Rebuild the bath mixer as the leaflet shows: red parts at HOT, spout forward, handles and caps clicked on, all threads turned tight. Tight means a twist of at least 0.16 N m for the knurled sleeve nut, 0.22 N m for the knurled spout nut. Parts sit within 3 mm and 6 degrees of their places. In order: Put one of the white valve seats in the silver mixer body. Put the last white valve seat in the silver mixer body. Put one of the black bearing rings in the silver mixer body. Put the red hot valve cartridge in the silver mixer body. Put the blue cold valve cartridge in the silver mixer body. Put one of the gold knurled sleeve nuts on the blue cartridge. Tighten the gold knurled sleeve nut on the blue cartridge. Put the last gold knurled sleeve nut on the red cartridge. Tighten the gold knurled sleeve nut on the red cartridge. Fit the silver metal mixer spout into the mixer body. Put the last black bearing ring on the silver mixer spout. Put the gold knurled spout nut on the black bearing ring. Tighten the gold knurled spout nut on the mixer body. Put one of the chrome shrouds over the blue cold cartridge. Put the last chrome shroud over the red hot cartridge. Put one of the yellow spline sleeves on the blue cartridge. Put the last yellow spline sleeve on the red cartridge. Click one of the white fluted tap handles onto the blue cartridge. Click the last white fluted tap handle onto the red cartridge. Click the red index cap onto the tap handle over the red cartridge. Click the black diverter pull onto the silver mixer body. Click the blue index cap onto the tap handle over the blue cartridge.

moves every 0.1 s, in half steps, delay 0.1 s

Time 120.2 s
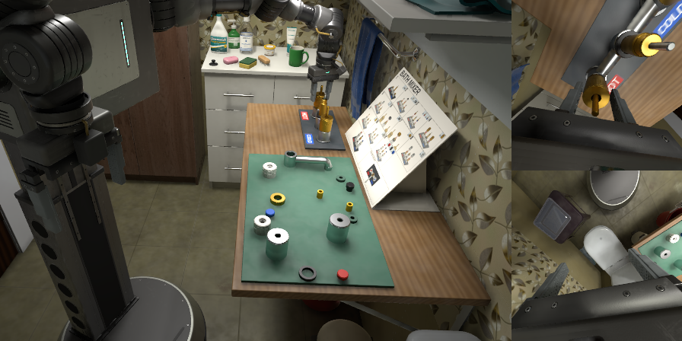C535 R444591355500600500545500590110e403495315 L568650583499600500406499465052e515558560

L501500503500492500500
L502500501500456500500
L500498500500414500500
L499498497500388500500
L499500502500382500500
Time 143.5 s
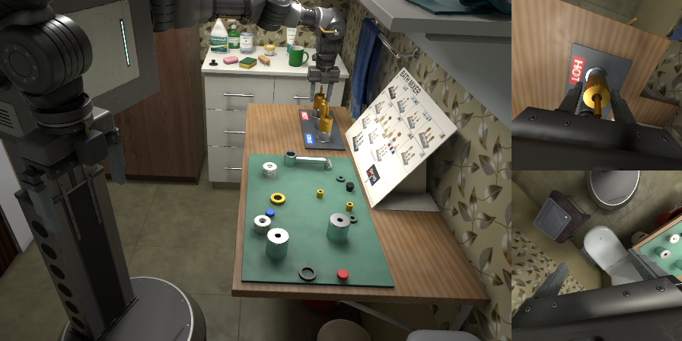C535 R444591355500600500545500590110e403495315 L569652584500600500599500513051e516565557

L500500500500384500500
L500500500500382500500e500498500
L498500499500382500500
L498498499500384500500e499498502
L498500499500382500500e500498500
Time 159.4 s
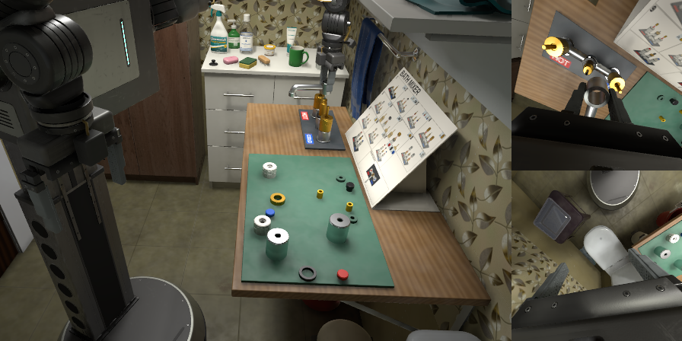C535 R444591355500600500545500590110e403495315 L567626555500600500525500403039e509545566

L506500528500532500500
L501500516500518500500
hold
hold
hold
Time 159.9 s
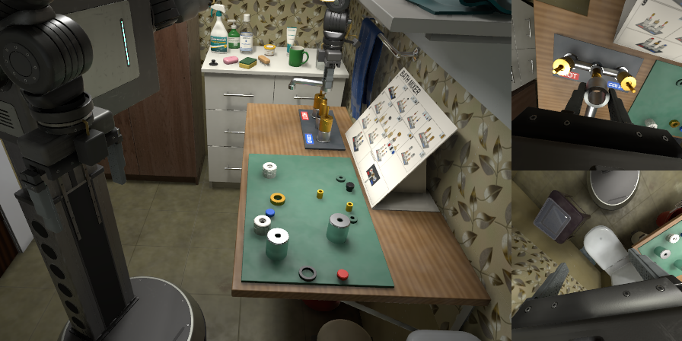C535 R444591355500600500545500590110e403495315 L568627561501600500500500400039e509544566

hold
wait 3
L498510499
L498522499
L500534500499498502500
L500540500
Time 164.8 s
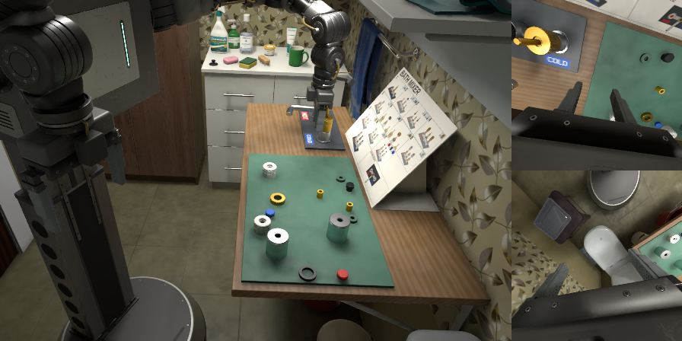C535 R444591355500600500545500590110e403495315 L554640507500600500501500400052e519547553

L479536386
L482534385
L484530386
L485530387
L486526385
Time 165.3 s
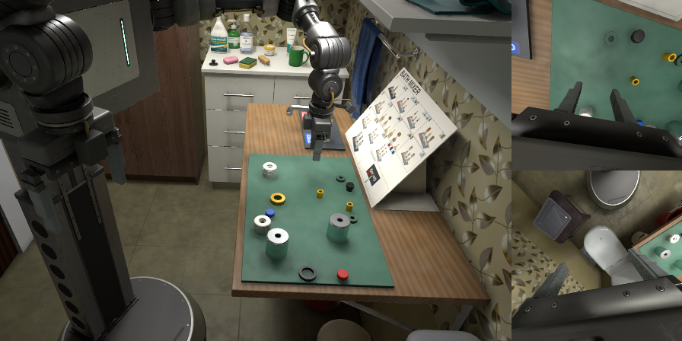C535 R444591355500600500545500590110e403495315 L550648479500600501501501400052e529551532

L486526385
L488522382498502499500
L489522385
L492518384
L492516384
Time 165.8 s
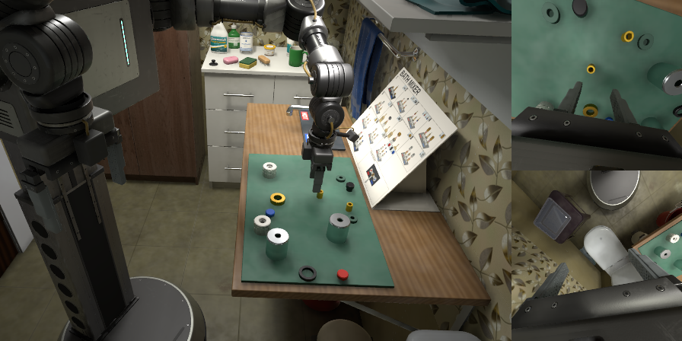C535 R444591355500600500545500590110e403495315 L547655451500600500500500400052e534557506

L491512381
L489510380500502500500e479508377
L489506380
L486504381
L483502384
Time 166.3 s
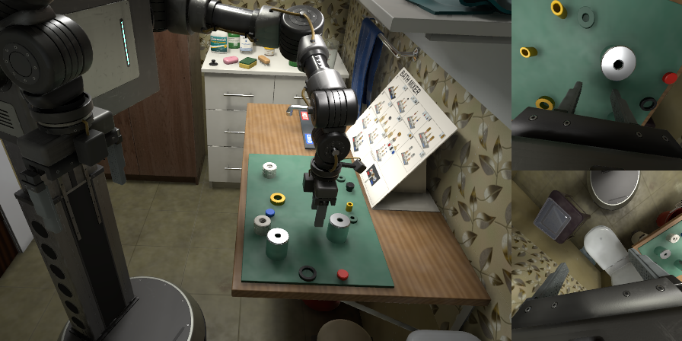C535 R444591355500600500545500590110e403495315 L545657421500600500499500400052e530561476

L478500388
L475500395
L473500408
L474500427
L479500444
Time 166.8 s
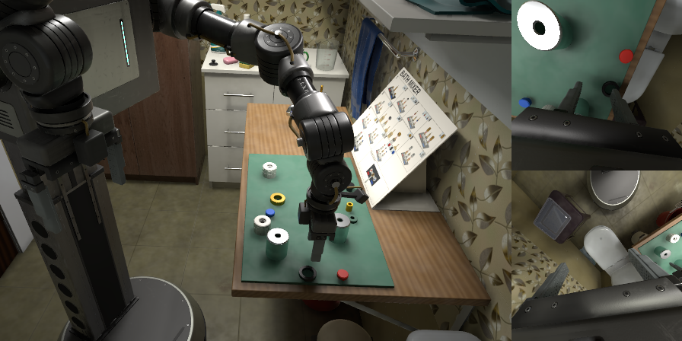C535 R444591355500600500545500590110e403495315 L539658396500600500499500400052e517565449

L487500464
L492500480
L497500492
L499500497500502500500
hold
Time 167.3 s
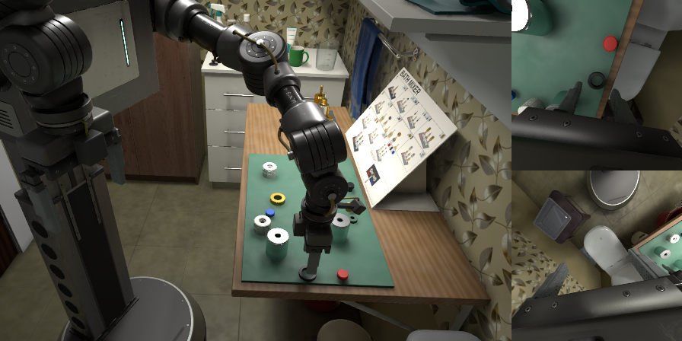C535 R444591355500600500545500590110e403495315 L536658389500600500499500400052e508566439

hold
hold
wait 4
L502516501
L502530501
L499542502
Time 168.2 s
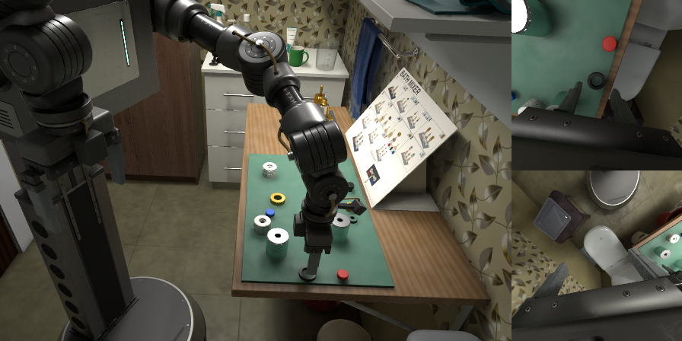C535 R444591355500600500545500590110e403495315 L537658389500600500498500400052e508567438

L500540500
L500534500
L498522499
L500510500
L500504500
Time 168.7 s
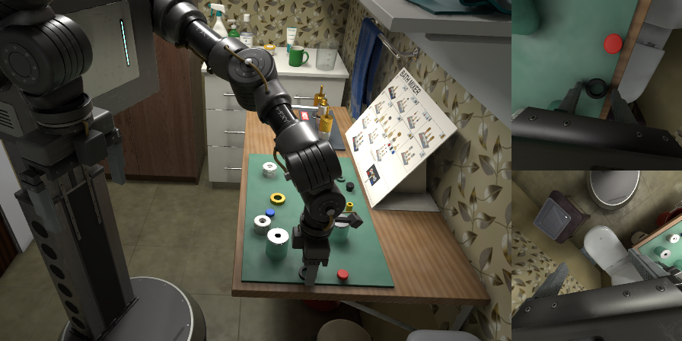C535 R444591355500600500545500590110e403495315 L537667389500600500498500400052e503574435

hold
L500500500500500500478
hold
hold
hold
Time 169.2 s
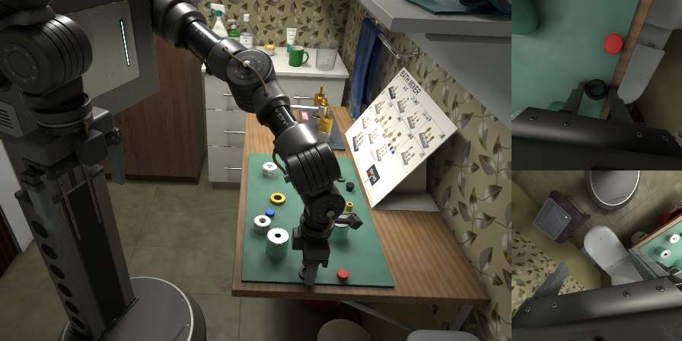C535 R444591355500600500545500590110e403495315 L537668389500600500498500400040e502575435

L499498502
L501488507
L503476513
L507468530
L509466549
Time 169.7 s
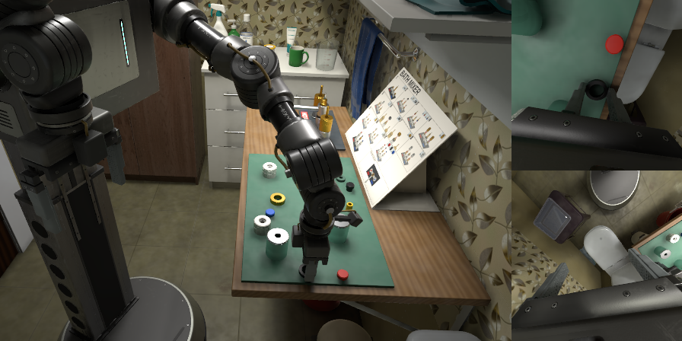C535 R444591355500600500545500590110e403495315 L537666390500600500498500400039e506572437

L513470576
L516476596
L519484608e569474616
L519488613
L516490614
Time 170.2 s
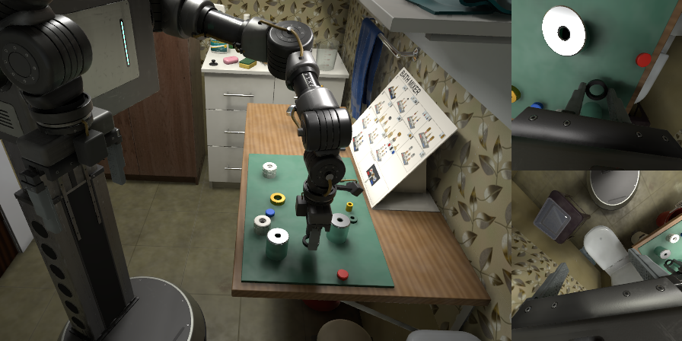C535 R444591355500600500545500590110e403495315 L540659408501600500498500400039e524565461

L517488616
L518488615
L518488615
L520488615
L518484615e507478611
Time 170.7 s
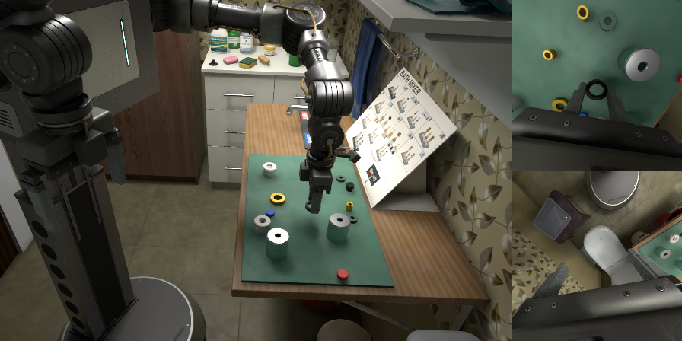C535 R444591355500600500545500590110e403495315 L545656436500600500498500400039e533561490

L518482615e502478606
L516480614e497478604
L517480612e491482601
L519478613e485478600
L519476613
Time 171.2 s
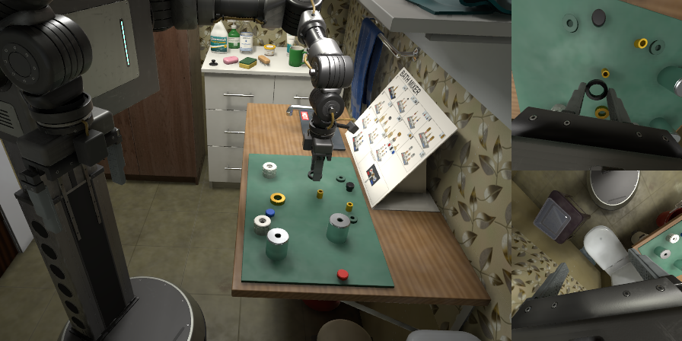C535 R444591355500600500545500590110e403495315 L549652465500600500498500400039e533556517

L520472611
L518470610
L518468610
L520466611
L521464609
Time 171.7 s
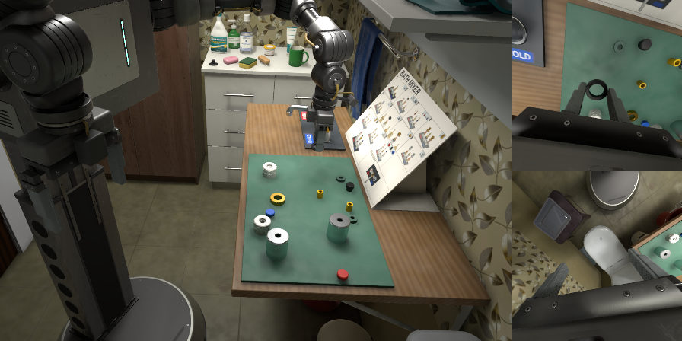C535 R444591355500600500545500590110e403495315 L554645492500600500498500400039e526551540

L522462607e461478568
L521462609
L522464607
L524464608
L524466608
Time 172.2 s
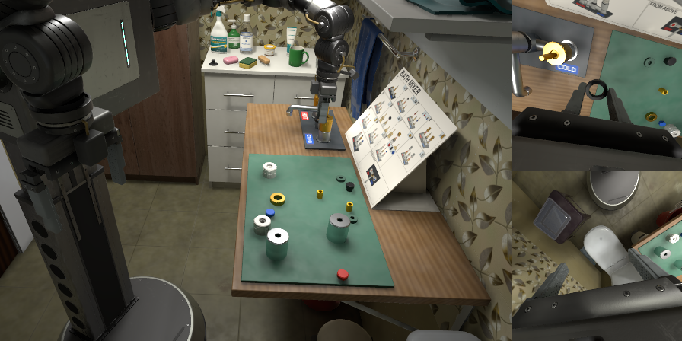C535 R444591355500600500545500590110e403495315 L559636519500600500498500400039e516547557

L524470608
L525478609
L525484605
L524490595
L522496581e496492504
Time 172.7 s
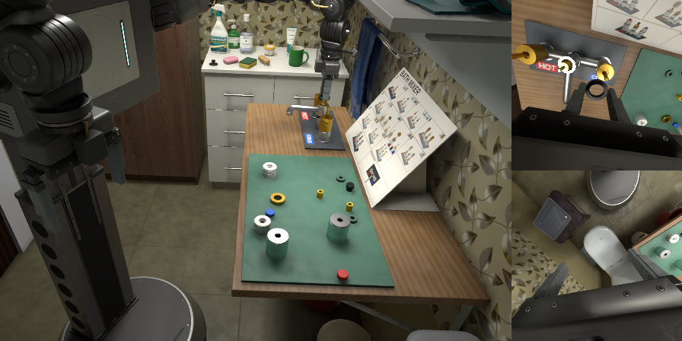C535 R444591355500600500545500590110e403495315 L565629546500600499498499400039e510547565

L516502562
L513502545
L506502528
L503500515
hold
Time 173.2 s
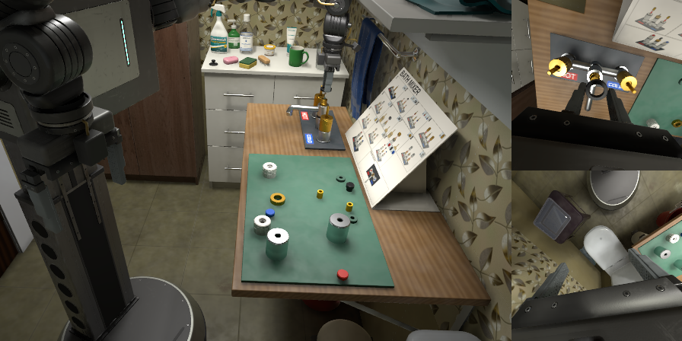C535 R444591355500600500545500590110e403495315 L568629560500600500498500400039e510546565

hold
hold
hold
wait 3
L500512500
L500524500
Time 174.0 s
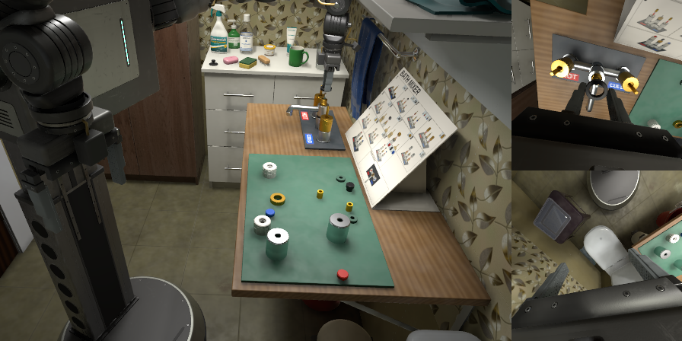C535 R444591355500600500545500590110e403495315 L568629561500600500498500400039e510546565

L500536500
L500542500
L498544499
L498542499
L500532500
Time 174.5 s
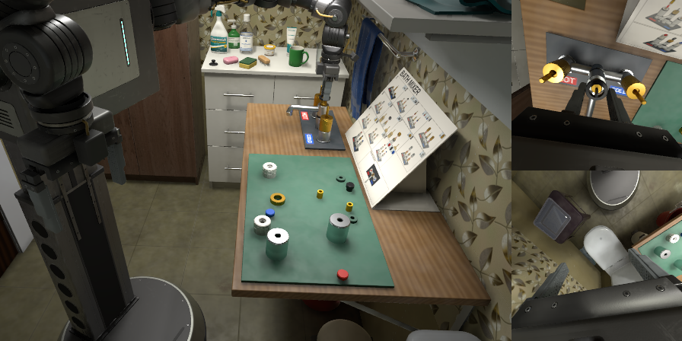C535 R444591355500600500545500590110e403495315 L568639561500600500498500400039e511550564

L500522500
L500510500
hold
hold
L500502500
L500506500500500500513
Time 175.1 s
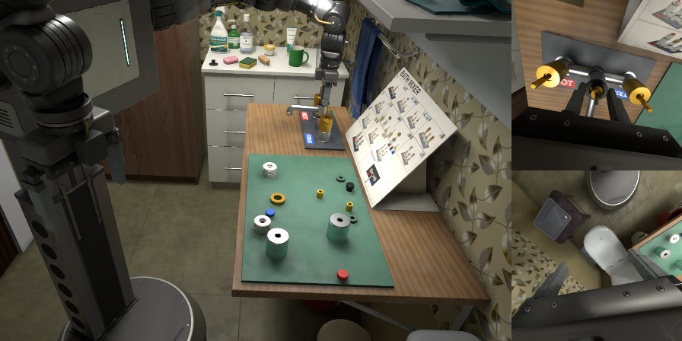C535 R444591355500600500545500590110e403495315 L568643561500600500498500400039e511552564

hold
hold
hold
L500496500
L498480499
